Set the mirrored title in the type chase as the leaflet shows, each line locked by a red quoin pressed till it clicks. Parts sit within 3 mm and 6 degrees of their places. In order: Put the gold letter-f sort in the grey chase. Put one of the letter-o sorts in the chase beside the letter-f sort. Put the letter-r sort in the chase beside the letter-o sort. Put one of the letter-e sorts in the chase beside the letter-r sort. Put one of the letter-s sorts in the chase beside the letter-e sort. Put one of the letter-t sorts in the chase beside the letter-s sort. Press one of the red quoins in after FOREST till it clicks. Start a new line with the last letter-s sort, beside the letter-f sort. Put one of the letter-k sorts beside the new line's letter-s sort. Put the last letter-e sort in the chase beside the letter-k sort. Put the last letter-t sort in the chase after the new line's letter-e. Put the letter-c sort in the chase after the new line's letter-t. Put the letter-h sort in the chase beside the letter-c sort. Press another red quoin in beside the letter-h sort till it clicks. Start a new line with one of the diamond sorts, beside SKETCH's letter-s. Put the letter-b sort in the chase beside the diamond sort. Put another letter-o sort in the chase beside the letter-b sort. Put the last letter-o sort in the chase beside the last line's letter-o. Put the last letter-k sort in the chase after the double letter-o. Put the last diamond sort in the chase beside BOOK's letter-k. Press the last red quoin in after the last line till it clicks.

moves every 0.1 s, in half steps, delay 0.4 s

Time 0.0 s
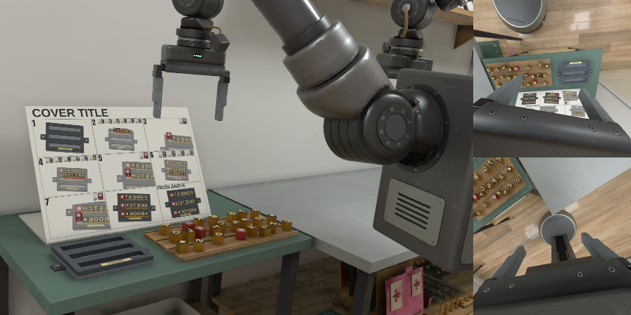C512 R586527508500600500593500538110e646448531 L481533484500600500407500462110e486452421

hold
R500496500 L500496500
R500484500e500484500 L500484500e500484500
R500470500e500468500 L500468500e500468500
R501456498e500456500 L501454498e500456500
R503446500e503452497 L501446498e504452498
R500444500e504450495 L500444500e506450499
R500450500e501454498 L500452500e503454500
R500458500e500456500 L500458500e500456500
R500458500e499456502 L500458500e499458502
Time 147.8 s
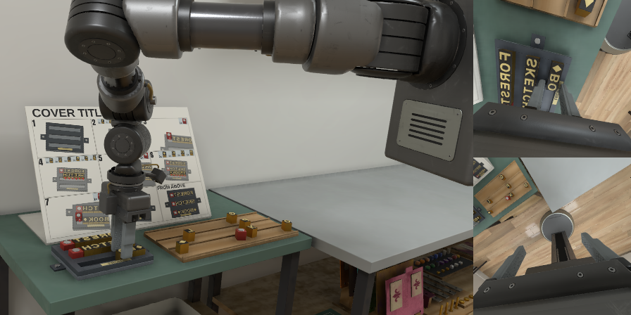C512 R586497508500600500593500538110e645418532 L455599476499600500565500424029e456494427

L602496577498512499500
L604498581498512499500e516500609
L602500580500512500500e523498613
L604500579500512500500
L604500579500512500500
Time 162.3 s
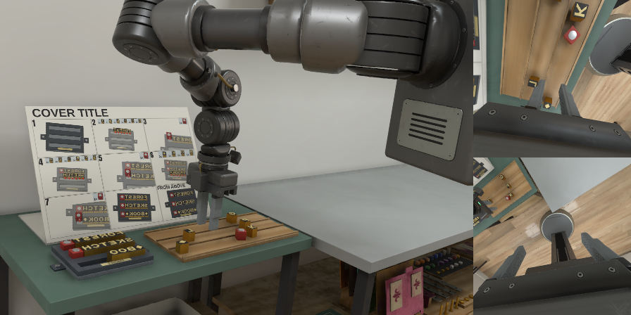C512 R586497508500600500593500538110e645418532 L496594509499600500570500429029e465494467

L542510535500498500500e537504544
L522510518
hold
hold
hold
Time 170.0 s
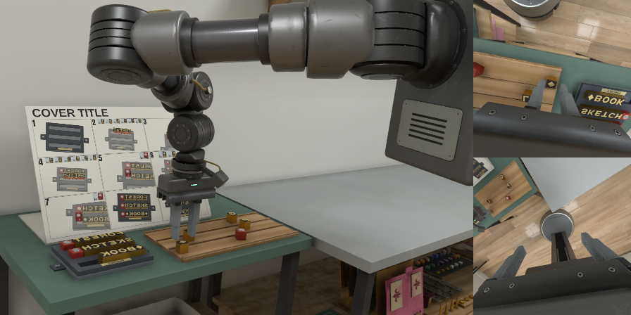C512 R586497508500600500593500538110e645418532 L483596494501600500421501439029e458502444

L501532498500498500500
L500520500502498501471
L500510500
hold
hold
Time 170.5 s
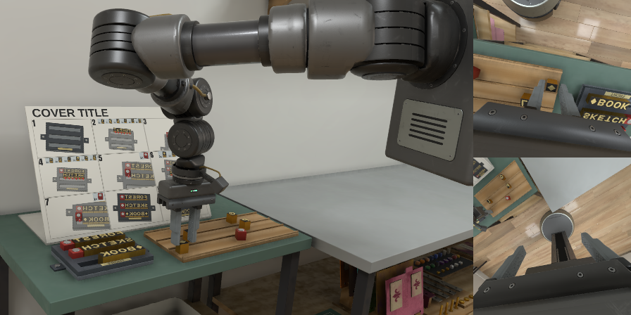C512 R586497508500600500593500538110e645418532 L483600494501600500421501439029e458504445

hold
L500500500
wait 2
L500498500
L500488500
L500476500
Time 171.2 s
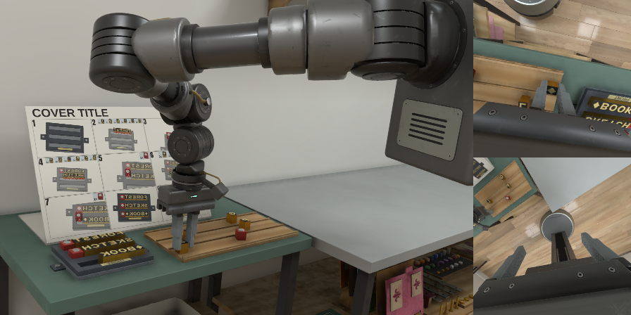C512 R586497508500600500593500538110e645418532 L483602494500600500421500438020e459505445

L500464500
L500458497500502500500
L489462491500514500500
L474472481497532500500
L447484464497560500500
L424490450500584500500e491478433
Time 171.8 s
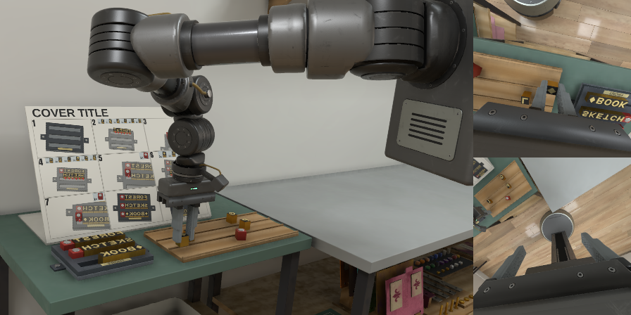C512 R586497508500600500593500538110e645418532 L483598494500600501421501438020e458504444

L412496440500596500500e493478418
L409498437502600501500e496480424
L411498439502602501500
L412498440500600500500
L421502445499592502500
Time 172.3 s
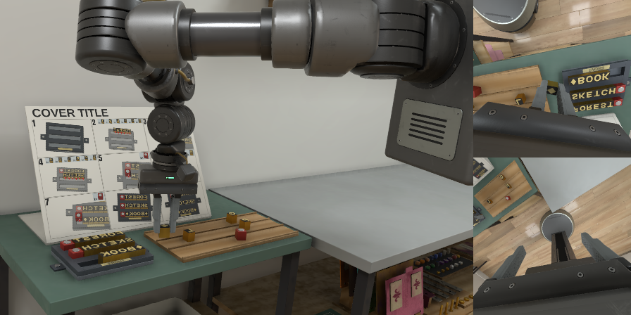C512 R586497509500600500593500538110e645418532 L471591486501600500402500480020e456499435

L432508454499580502500
L450514466500558503500
L467520477502538501500
L486526488500518500500
L497530497
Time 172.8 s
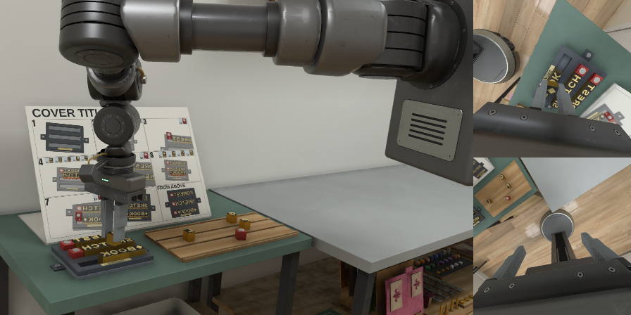C512 R586497508500600500593500538110e645418532 L450592471501600500419500559020e456495418

L502528501
L502524501
L503520503
L506516505
hold
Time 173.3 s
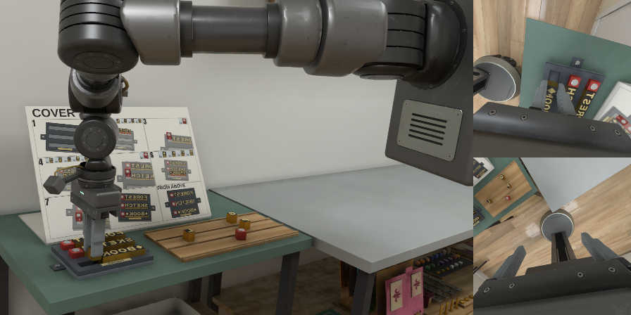C512 R586497508500600500593500538110e645418532 L444598467500600500435500576020e457497416

hold
hold
L503500500500500500510
L503500500500500500509
hold
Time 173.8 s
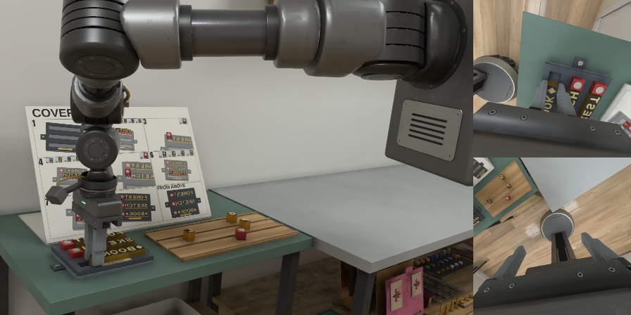C512 R586497508500600500593500538110e645418532 L444602467500600500435500576020e457499418

hold
L502500501
hold
L500490500
L498472499
L506462505500502500500
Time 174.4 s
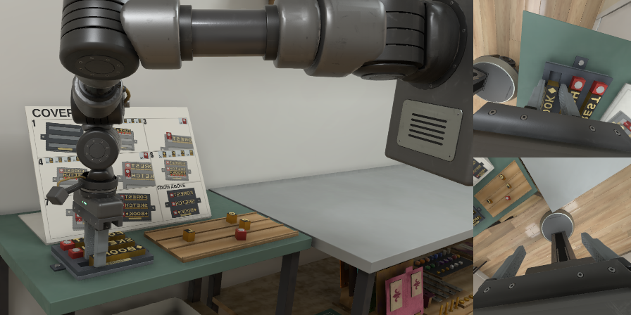C512 R586497508500600500593500538110e645418532 L445602467500600500435500576029e457499418

L520466514500504500500
L541476532500508500500
L567486553500512500500e496496539
L586492569500516500500e496498564
L592496574500518500500
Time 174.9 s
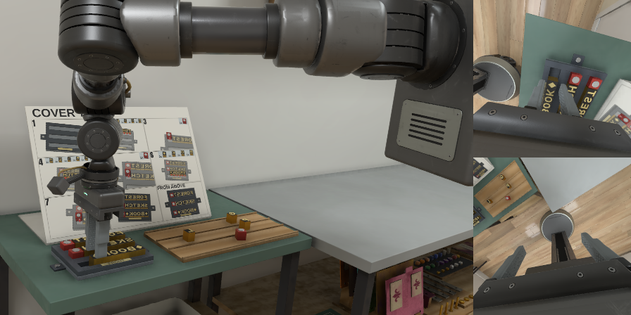C512 R586497508500600500593500538110e645418532 L445597468500600500436500577029e457497417

L593498572500518500500
L593500570500516500500
L595500571500516500500
L592500571498516499500
L593500572498518499500
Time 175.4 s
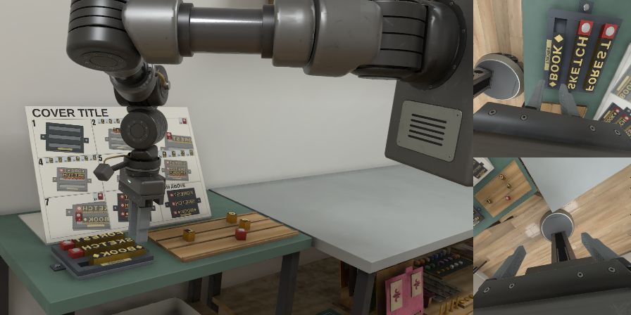C512 R586497508500600500593500538110e645418532 L464594483500600500446500584029e456497427

L593500572501518498500e529504602
L593500572501516498500e536506603
L593498572500516500500e542506603
L588502566500516500500e547512597
L581502562500514500500e546504585
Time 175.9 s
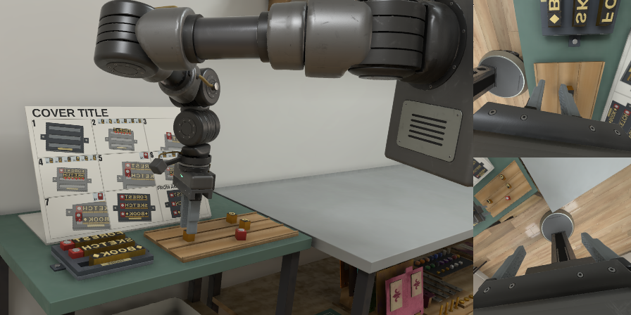C512 R586497508500600500593500538110e645418532 L484594499500600500457500590029e459500451

L561506548500512500500e542494571
L543508533e530492548
L523510516500504500500e520494529
Le506502508
L502502501
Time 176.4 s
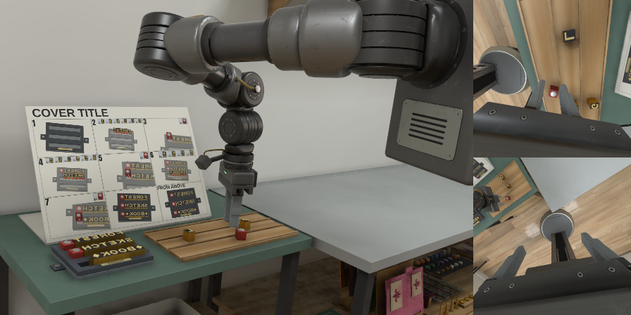C512 R586497508500600500593500538110e645418532 L508594518500600500471500596029e470502475

L500500500
hold
L500502500
L501516498
L501530498
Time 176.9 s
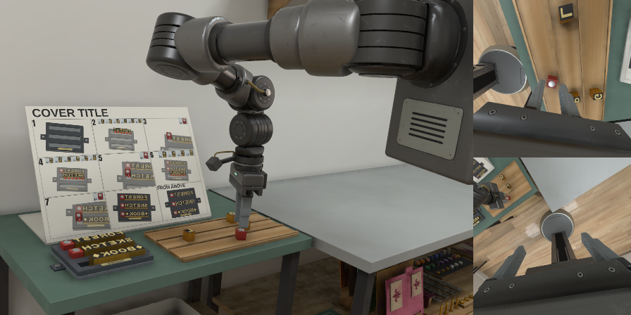C512 R586497508500600500593500538110e645417532 L513596521500600500474500596029e474501483

L501530498
L500520500500500500471
L500510500
hold
hold
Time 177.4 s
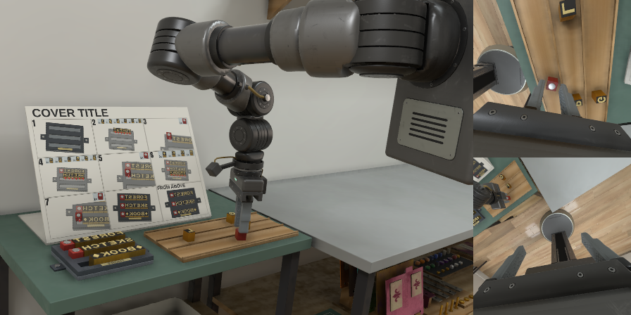C512 R586497508500600500593500538110e645417532 L513599521500600500473500596029e475503483

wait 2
L500500500
L500492500
L500480500
L500464500
L498456496e491468495
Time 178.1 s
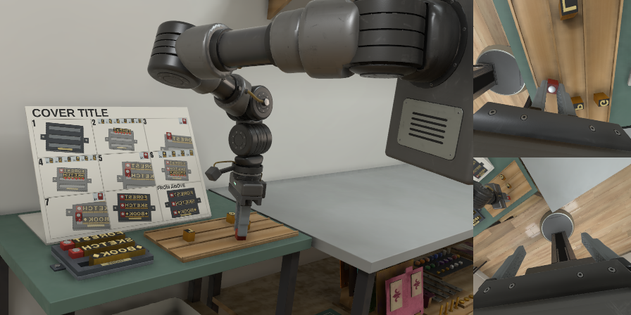C512 R586497508500600500593500538110e645417532 L513601521500600500474500596020e475505483

L486460488500498500500e484470484
L471472476500496500500e476474470
L442484454500490500500
L416492435500486500500
L404496425500484500500
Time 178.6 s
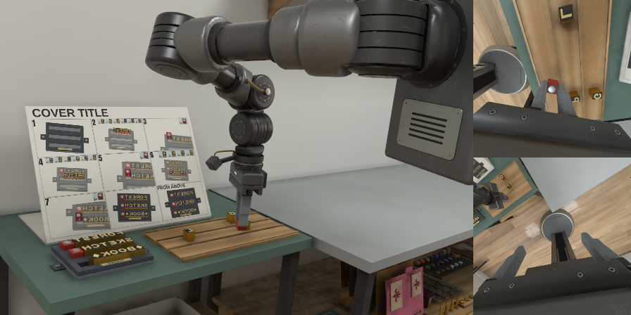C512 R586497508500600500593500538110e645418532 L512594520500600500473500596020e474501482

L401498422500484500500
L402498424500482500500
L402500424500482500500
L404500425500482500500e476490394
L405500423500484500500e484490401
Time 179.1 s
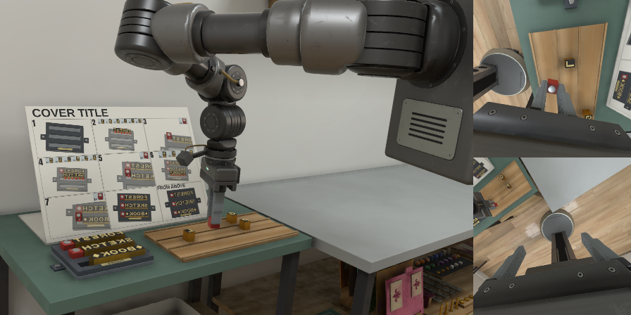C512 R586497508500600500593500538110e645418532 L497591509500600500465500594020e464497465

L402498424499484502500e490492403
L402498424499484502500e495492412
L402500424500482500500
L405500426500484500500
L413502430499484502500
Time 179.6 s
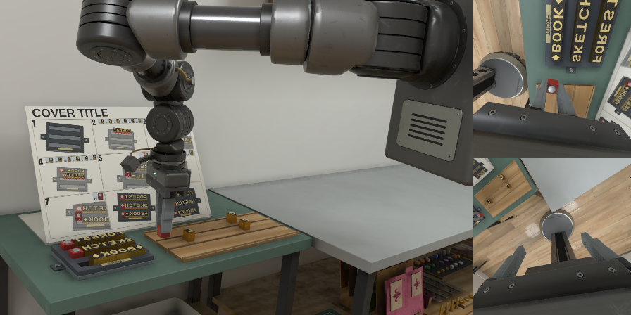C512 R586497508500600500593500538110e645418532 L470591487501600500450500587020e456495437

L426506441499486502500
L446514458
L465520473502494501500
L485522487
L495522496
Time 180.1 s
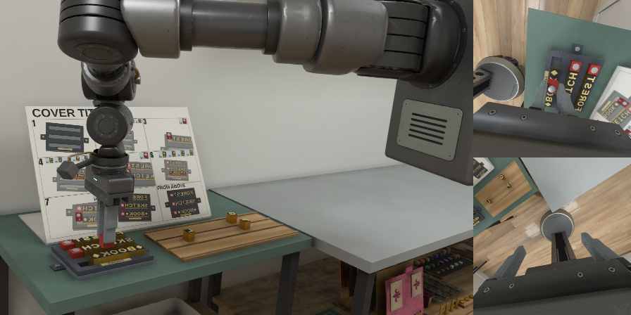C512 R586497508500600500593500538110e645418532 L447592469501600500438500579020e456494417

L503520503
L506518505
L505518504
L502520501
L500522500
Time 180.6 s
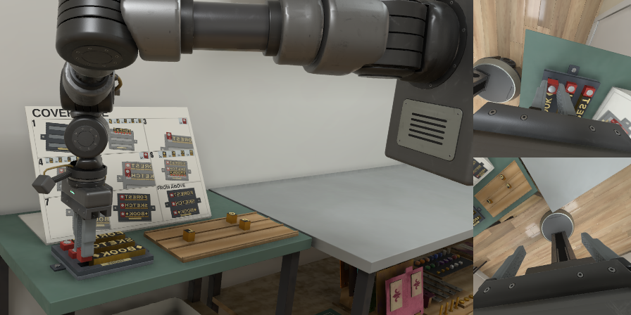C512 R586497508500600500593500538110e645418532 L440597464500600500435500576020e457495414

L500520500
L501518498
L503522500
hold
hold
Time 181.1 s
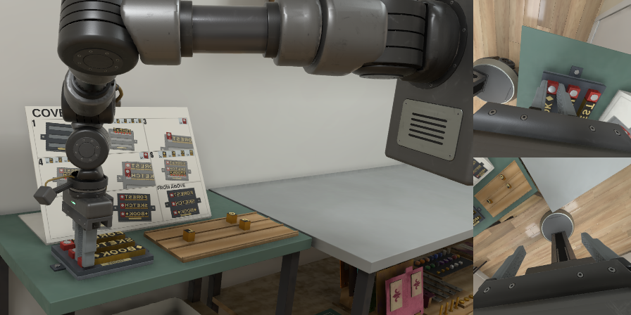C512 R586497508500600500593500538110e645418532 L441601464500600500435500576020e457497416

L501512498
L501504498
L503500500
L503496500
L503498500
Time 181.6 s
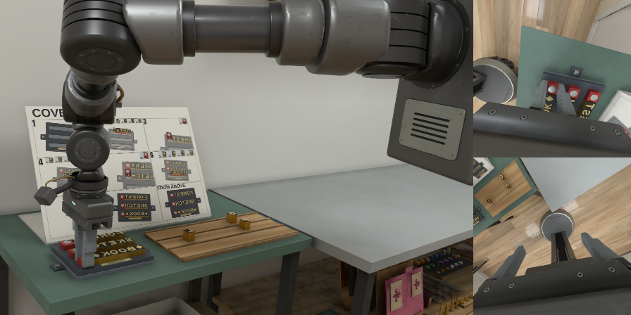C512 R586497508500600500593500538110e645418532 L441601464499600501435499576020e457497417

hold
hold
hold
L502500501498500499510
hold
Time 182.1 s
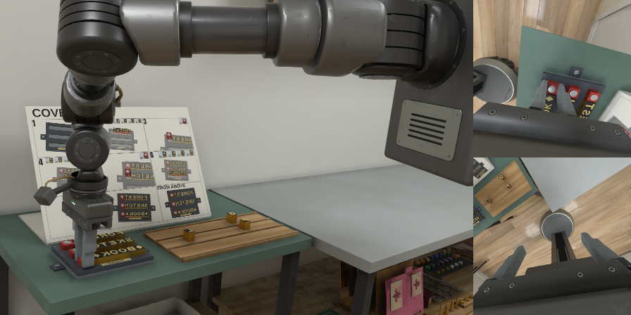C512 R586497508500600500593500538110e645418532 L441601464499600501435499576020e457497416

hold
hold
L500496500
L500482497
L497468497500500500505
L488464495
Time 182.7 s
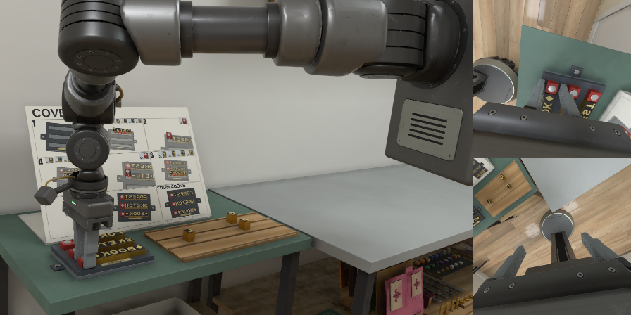C512 R586497508500600500593500538110e645418532 L441601464500600500435500576030e457497417

L474464497500500500530
L450452492
L426436488500500500540
L423432486500500500532
Re500500500 L432438488500500500532e497478513
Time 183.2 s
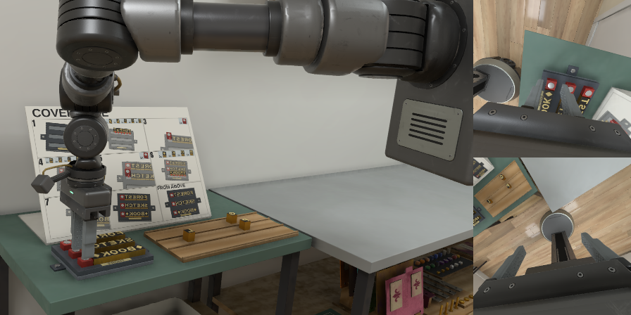C512 R586497508500600500593500538110e645418532 L439596464500600500435500576042e457496414

L452456492
L470470496
L487486497
hold
hold
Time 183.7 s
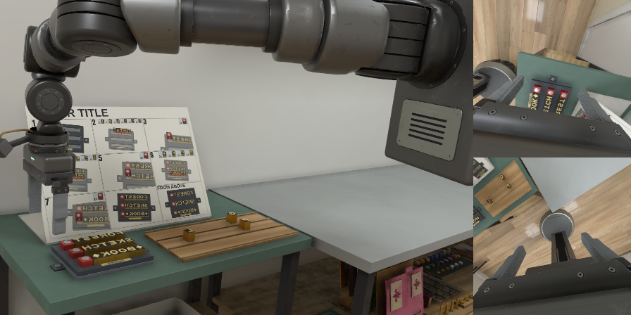C512 R586497508500600500593500538110e645418532 L423581461500600501435500576110e457492414

hold
hold
hold
hold
hold
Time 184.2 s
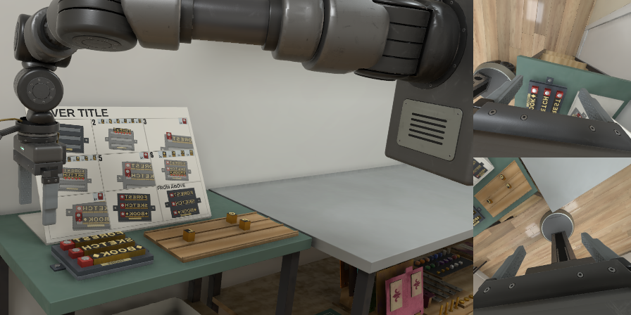C512 R586497508500600500593500538110e645418532 L420578460500600500435500576110e456490416

L500500500
hold
hold
hold
hold
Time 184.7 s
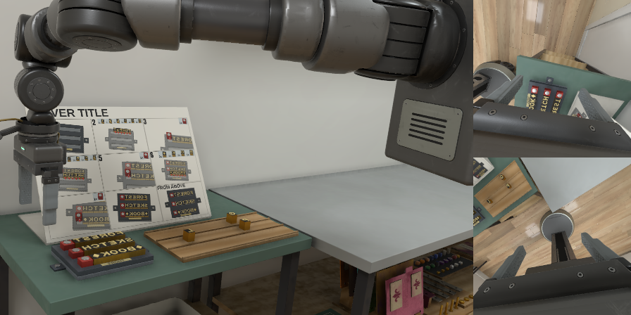C512 R586497508500600500593500538110e645418532 L420578460500600500435500576110e456490416

done
